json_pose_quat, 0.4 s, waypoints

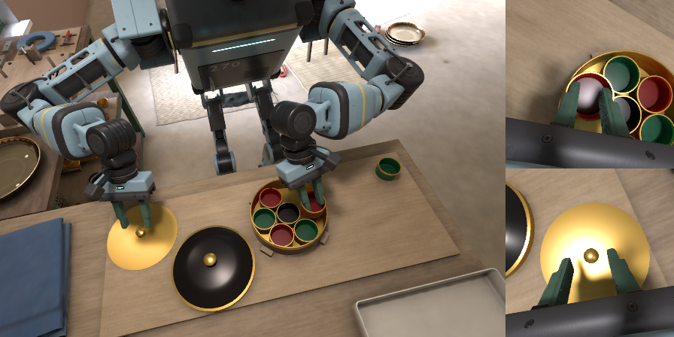R 527 -356 63, 48 -11 -87, -23 -97 0, 44. L 597 54 76, 47 13 -87, 25 -97 -1, 26. Camera 874 -129 671, -56 10 -82, 25 97 -5
{"right": {"position": [0.527, -0.356, 0.063], "rotation": [0.027, 0.961, -0.110, 0.251], "gripper": 0.044}, "left": {"position": [0.597, 0.054, 0.076], "rotation": [0.037, -0.959, -0.122, -0.252], "gripper": 0.026}}

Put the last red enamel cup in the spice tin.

{"left": {"position": [0.597, 0.054, 0.051], "gripper": 0.030}}
